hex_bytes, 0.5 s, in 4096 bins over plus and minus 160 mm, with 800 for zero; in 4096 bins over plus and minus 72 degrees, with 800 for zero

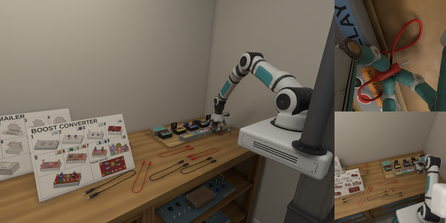R 413 535 1360, 3 99 14, -55 13 -82, 11, tips 0 -15 133, 104 -33 137, 7 11 132, -8 8 130, -103 -34 138. Base. Camera 570, 1 28 96, 100 -4 0

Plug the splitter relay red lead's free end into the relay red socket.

83C7DD64A80380580BF15800800800800800800800800800800800800800800800800800800
